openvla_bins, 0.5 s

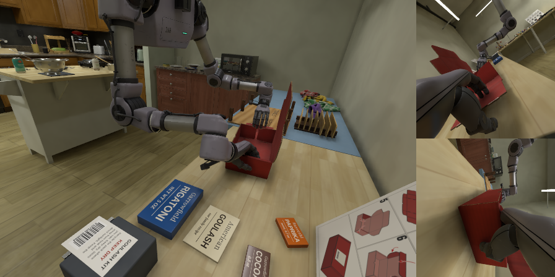R 150 104 686, 65 67 36, 18 -60 78, 3, tips 15 42 122, 22 61 124, 5 60 125, -12 60 121, -31 60 109. L 262 -67 1034, -22 98 0, 26 6 96, 52, tips 15 -13 124, 23 -80 125, 5 -80 125, -14 -80 121, -35 -81 110. Base. Camera 1241, 7 -90 -44

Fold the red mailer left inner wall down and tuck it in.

130 129 133 105 128 137 0 126 117 135 129 134 131 128 132 129 128 130 129 128 128 128 117 123 87 135 129 127 124 129 124 128 128 130 128 128 129 128 128 132 127 129 131 128 128 128 128
